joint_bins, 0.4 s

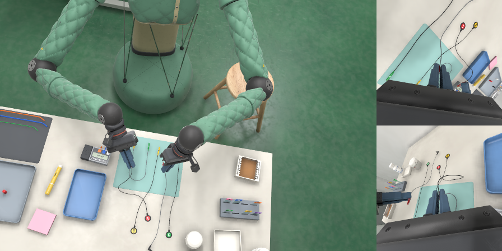R joints 45 37 -36 109 -140 67 -130, 899 -171 101, 75 35 -57, 13 -91 -40, 5. L joints 68 19 -55 86 -115 88 -106, 920 -39 102, 25 -35 -90, 28 -87 41, 5. Torso joints 543. Camera 1340 -192 1465, -40 17 -90, 8 99 15

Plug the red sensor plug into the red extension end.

133 126 128 122 134 124 122 0 118 125 145 124 138 127 168 0 128
